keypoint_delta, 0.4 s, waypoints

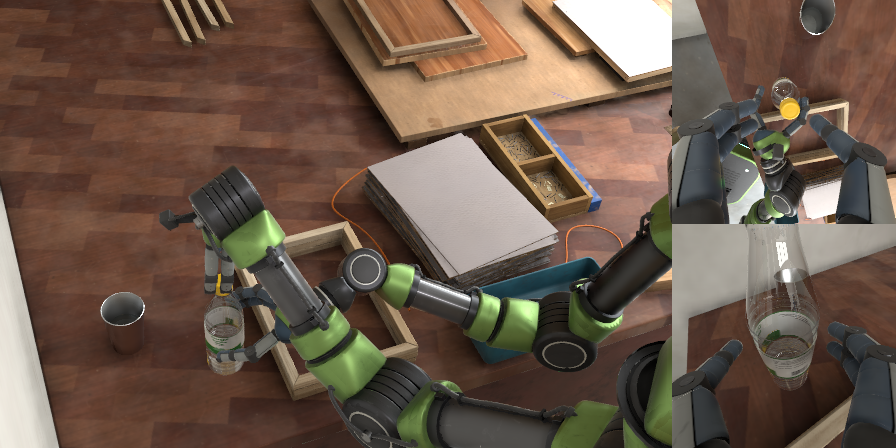R -101 1244 936, -91 40 8, 8 0 100, 94, tips 0 -56 145, 12 55 147, -12 56 146. L -118 1074 924, -9 99 5, -12 -6 99, 58, tips 0 38 146, 12 -37 147, -12 -37 146. Camera 1344, 4 72 69, 100 -6 0

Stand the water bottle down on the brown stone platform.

R574463493501500495500500504t500499500i500501500m500500500 L541476440476480536441497529t500501500i500499500m500499501
